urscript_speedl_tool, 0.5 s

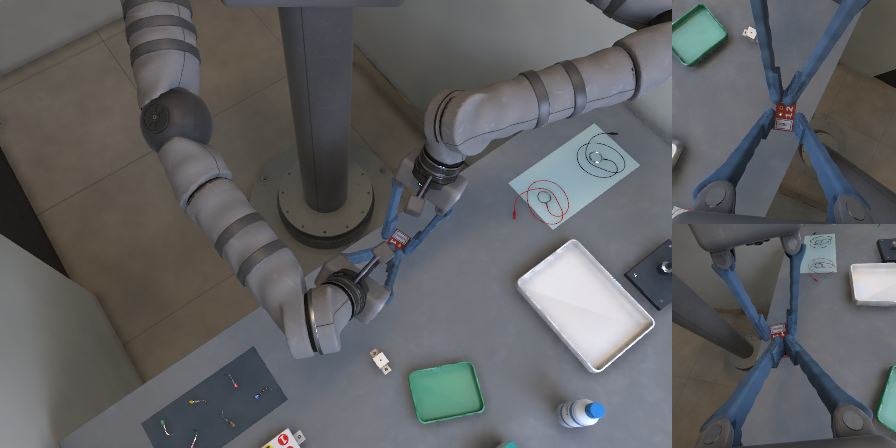R 86 822 303, 48 64 60, 77 1 -63, 0. L 106 835 342, -24 92 -30, -79 0 61, 28. Camera 1714, 0 92 40, 100 1 0

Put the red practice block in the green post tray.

speedl(in_tool([0.004, -0.001, -0.008, 0.00, 0.00, 0.00]), a=5) # right
rq_move(228) # right
speedl(in_tool([0.000, 0.000, 0.000, 0.00, 0.00, 0.00]), a=5) # left
rq_move(252) # left
